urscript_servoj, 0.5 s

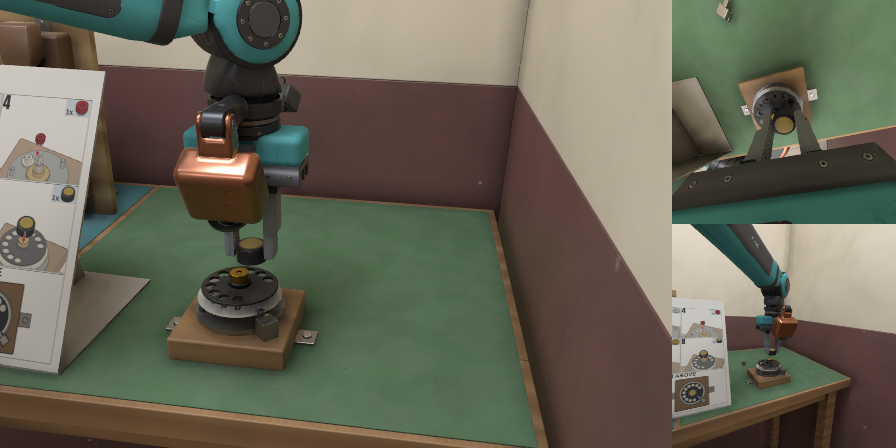R joints 61 -13 118 0 75 130, 282 -393 909, 0 0 -100, -19 -98 0, 29. Camera -291 -452 1189, 91 -4 -41, -4 -100 2
servoj([1.0587, -0.2304, 2.0626, -0.0002, 1.3058, 2.2722])
rq_move(187)

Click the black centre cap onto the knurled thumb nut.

servoj([1.0490, -0.2492, 2.0925, 0.0004, 1.2961, 2.2717])
rq_move(205)
